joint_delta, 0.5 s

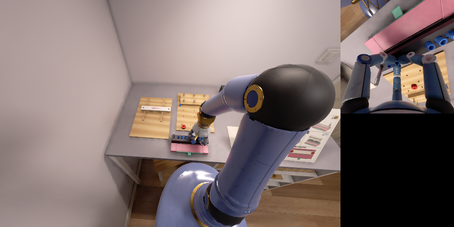R joints 1 11 6 138 -2 31 -22, 358 30 59, 0 0 -100, 87 50 0, 7, tips 0 -12 132, 10 6 132, -10 5 132. Torso joints 596. Base. Head 5 52. Camera 15 157 704, 62 5 -78, 8 -100 0

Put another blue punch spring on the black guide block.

R500500500500500500500502t500499500i501501500m499500500 B500500500 E500499
